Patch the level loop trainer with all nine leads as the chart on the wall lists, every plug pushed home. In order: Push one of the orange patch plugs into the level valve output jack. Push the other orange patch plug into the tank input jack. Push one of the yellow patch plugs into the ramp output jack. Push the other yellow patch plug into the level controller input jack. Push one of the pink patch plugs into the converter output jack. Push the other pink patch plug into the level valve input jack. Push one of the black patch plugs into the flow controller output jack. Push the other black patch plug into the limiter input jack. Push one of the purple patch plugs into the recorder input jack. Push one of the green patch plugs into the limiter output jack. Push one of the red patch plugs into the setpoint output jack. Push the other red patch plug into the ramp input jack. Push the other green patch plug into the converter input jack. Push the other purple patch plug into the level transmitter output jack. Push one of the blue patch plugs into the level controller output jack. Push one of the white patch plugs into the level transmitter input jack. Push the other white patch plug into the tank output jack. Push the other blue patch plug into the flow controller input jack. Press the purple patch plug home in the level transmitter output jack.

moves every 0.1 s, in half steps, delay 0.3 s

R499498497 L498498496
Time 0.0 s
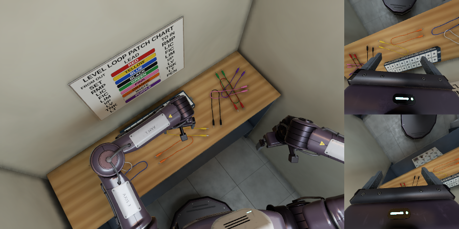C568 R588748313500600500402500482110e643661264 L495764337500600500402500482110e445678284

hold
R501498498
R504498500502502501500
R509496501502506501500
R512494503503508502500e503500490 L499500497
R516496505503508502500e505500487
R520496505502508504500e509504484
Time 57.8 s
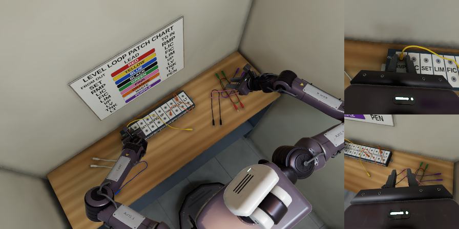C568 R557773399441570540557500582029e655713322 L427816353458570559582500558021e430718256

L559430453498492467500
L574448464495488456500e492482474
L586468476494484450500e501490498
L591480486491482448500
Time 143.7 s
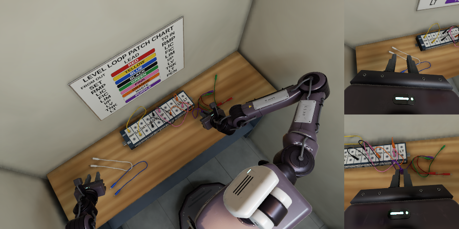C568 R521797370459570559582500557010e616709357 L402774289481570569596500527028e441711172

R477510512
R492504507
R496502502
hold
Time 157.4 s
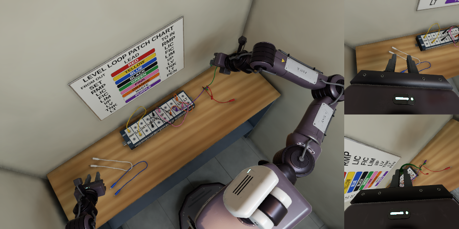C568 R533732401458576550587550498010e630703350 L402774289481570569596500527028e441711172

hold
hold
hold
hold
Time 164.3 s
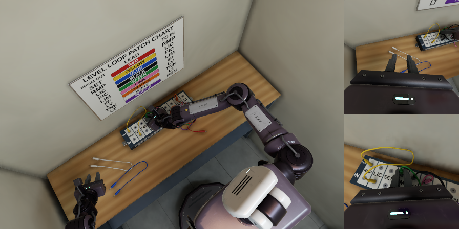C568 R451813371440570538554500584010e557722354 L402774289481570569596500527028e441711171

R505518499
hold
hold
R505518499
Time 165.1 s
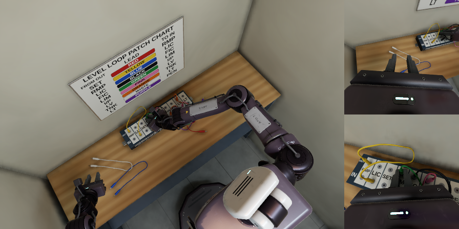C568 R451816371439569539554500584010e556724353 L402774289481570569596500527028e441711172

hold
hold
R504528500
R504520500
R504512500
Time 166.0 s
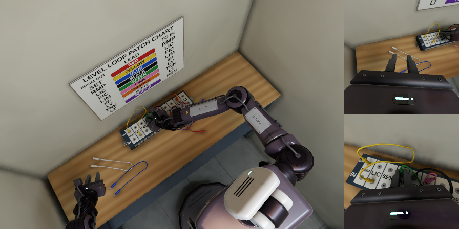C568 R450816371439569539554500584010e556724353 L401774289481570569596500527028e441711172

R505512499
R508520498
R511530497
R511534497
R511536497
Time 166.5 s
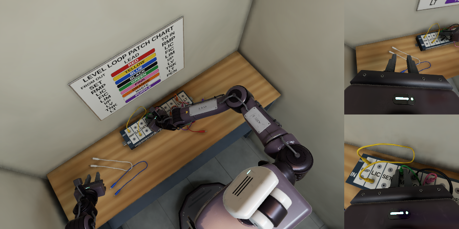C568 R450816371439569539554500584010e556724353 L402774289481570569596500527028e441711172

R512536495499498495500
hold
R508536498494498490500
R504534500493500484500
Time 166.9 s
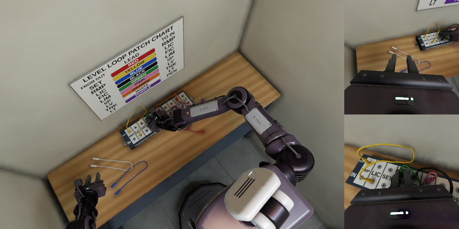C568 R451816371438567540554500584010e556725353 L402773288481570569596500527028e441711172

R507524500495500488500
R508516498498500496500
R508514498
hold
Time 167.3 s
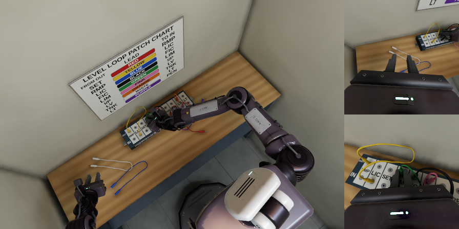C568 R450817371439568539554500584010e556725352 L402773288481570569596500527028e441711172

hold
hold
R505500499
R504486500
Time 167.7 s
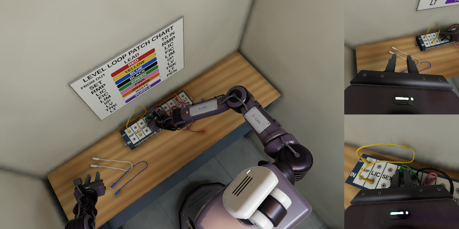C568 R450817371438568539554500584010e556725353 L401774289481570569596500527028e441711172

R504476500e494480503
R504464500e497476505
R503448499
R504446500
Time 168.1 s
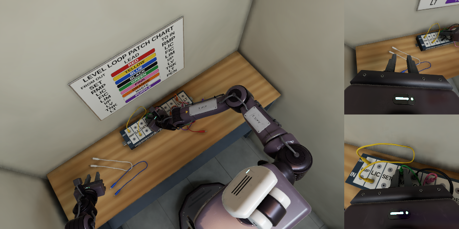C568 R450817371439569539554500584010e556724353 L401774289481570569596500527028e441711172

R504458500
R501460503
R500462500
R501468498
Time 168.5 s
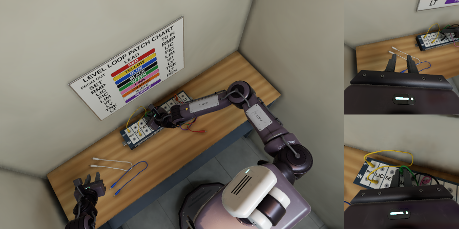C568 R451808371440570539554500584010e558718355 L402773288481570569596500527028e442711171

R503480499
hold
hold
hold
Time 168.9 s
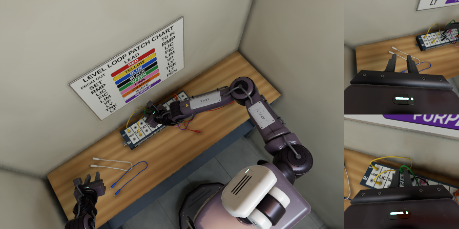C568 R450800371440570539554500584010e560714356 L401774289481570569596500527028e441711171

hold
hold
R501518498
R501538498
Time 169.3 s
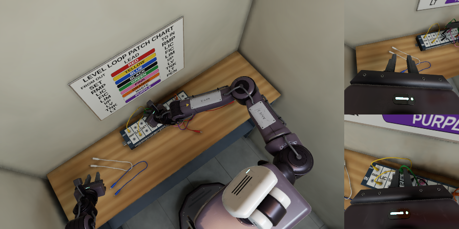C568 R451800371440570539554500584010e560714357 L401774289481570569596500527028e442711171

R503546499
R504540500
R504532498
R506524497
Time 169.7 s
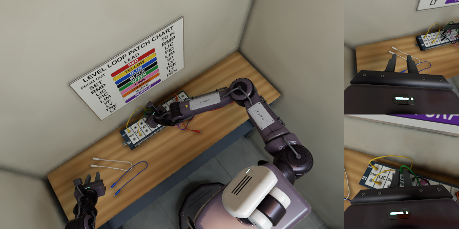C568 R450803371440570538554500584010e558717356 L401774289481570569596500527028e442711171

R506516497
R504510500
R504508500
R503510499
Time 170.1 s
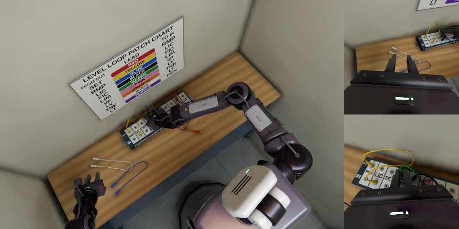C568 R450811371440570538554500584010e557721354 L401774289481570569596500527028e442711171

R504512498
R504514498
R506512497
hold
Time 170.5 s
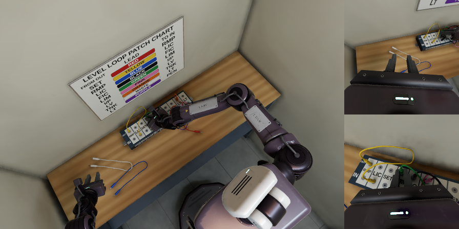C568 R451814371440570539554500584010e557722354 L401774289481570569596500527028e442711171

hold
hold
R506510497
R506516497
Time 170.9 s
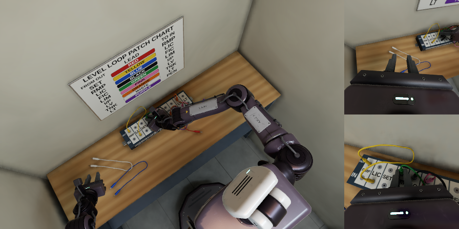C568 R451815371439569539554500584010e556723353 L401774289481570569596500527028e441711171

hold
hold
hold
R507520495
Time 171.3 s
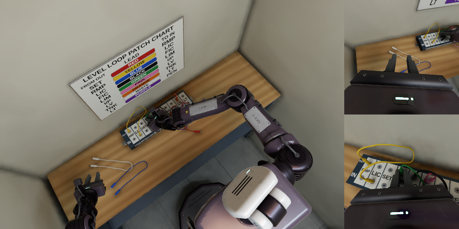C568 R451816371439569539554500584010e556724353 L402774289481570569596500527028e441711172

R509526496
R509528496
R509532496
R510532494
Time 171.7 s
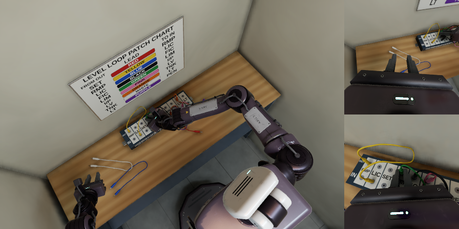C568 R451816371439569539554500584010e556724353 L402774289481570569596500527028e441711172

hold
R509524496
R506522497
R505514499
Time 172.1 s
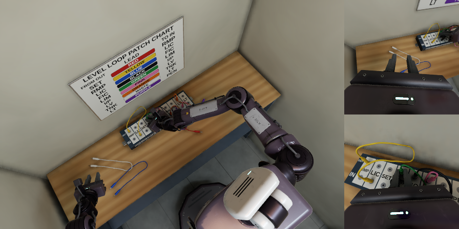C568 R451817371438568540554500584010e556725353 L402774289481570569596500527028e441711172

R504506498
R504504498
hold
hold
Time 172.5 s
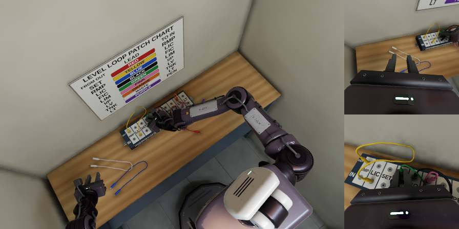C568 R451817371438568540554500584010e556725353 L402773288481570569596500527028e441711172

R504500498
R504498498500500500511
hold
hold
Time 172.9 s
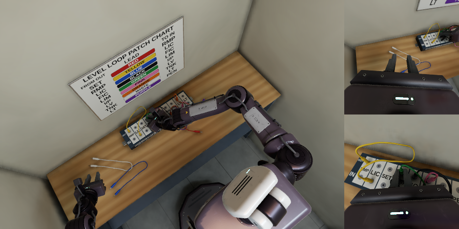C568 R451817371439569539554500584010e556725353 L401774289481570569596500527028e441711172

hold
R502496492
R507486488
R517470482
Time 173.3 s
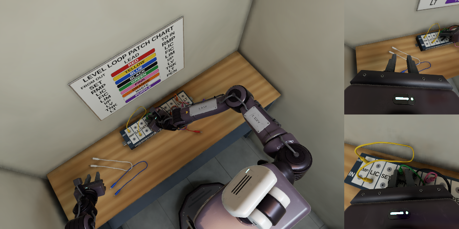C568 R451817371439569539554500584018e556724353 L401774289481570569596500527028e442711171

R534442473500498500500
R555418465502498497509e543440529
R580414465506496482500
R596426477512492468500
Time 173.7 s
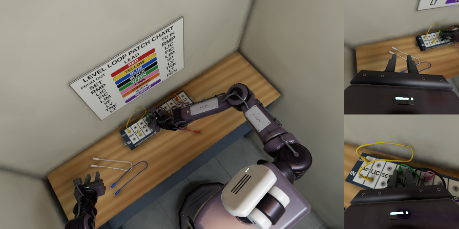C568 R452816371439569539554500584020e558723354 L401774289481570569596500527028e442711171

R612448491513488457500
R625472503513486450500
R634484513512484447500
R638486517509482448500e529452503
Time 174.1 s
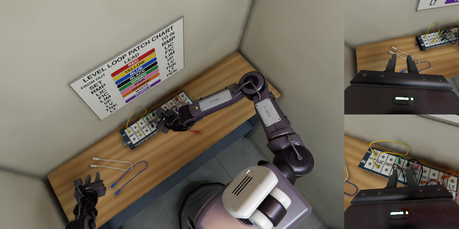C568 R465800364445573540551492586023e568709360 L402773288481570569596500527028e442711171

R637492531506482446500
R630498547503480446500
R623504559499480446500
R620508569496480447500
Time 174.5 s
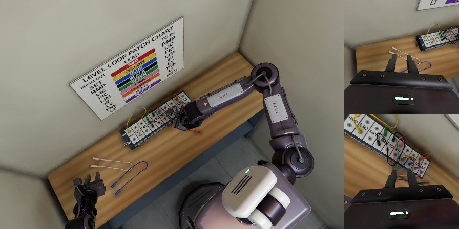C568 R496794364472587542530467589029e576698361 L401774289481570569596500527028e441711172

R616508571495480449500e508484498
R614508570492480449500e499486497
R614514566491480448500e496502500
R613526561487480451500e487516502
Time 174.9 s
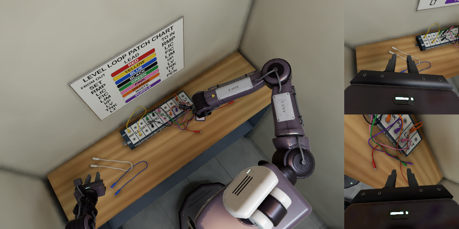C568 R522794376502592539501461592029e584693362 L401774289481570569596500527028e441711172

R608546549484482452500
R598562538482482455500
R582564529483484462500
R566556522485488470500
